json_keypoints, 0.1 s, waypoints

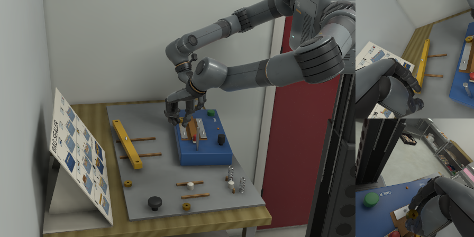R 449 -150 130, 1 0 -100, -61 80 -1, 16, tips 16 29 123, 25 62 124, 6 62 124, -14 43 56. L 520 150 207, -1 0 -100, -82 57 1, 12, tips 16 -33 124, 25 -61 125, 6 -61 124, -13 -40 67. Base. Camera 591 1430 840, -4 -90 -44, -100 3 3
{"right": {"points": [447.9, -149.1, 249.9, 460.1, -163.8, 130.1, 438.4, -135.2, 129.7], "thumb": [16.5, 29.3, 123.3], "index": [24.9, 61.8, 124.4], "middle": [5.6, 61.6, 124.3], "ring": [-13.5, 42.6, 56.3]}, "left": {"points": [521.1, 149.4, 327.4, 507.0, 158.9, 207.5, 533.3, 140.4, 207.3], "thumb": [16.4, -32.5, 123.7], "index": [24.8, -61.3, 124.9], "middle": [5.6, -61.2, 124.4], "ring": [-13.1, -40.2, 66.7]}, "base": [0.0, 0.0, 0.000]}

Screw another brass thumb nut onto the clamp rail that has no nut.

{"right": {"points": [430.8, -131.6, 235.8, 440.2, -139.3, 115.9, 424.0, -124.3, 115.7], "thumb": [17.8, 41.2, 120.2], "index": [23.9, 55.4, 122.2], "middle": [5.6, 56.0, 122.2], "ring": [-13.4, 42.4, 56.6]}, "left": {"points": [521.1, 149.7, 327.4, 507.0, 159.1, 207.5, 533.3, 140.3, 207.3], "thumb": [16.5, -32.8, 123.9], "index": [24.9, -60.8, 125.1], "middle": [5.6, -61.2, 124.7], "ring": [-13.3, -40.3, 66.0]}}
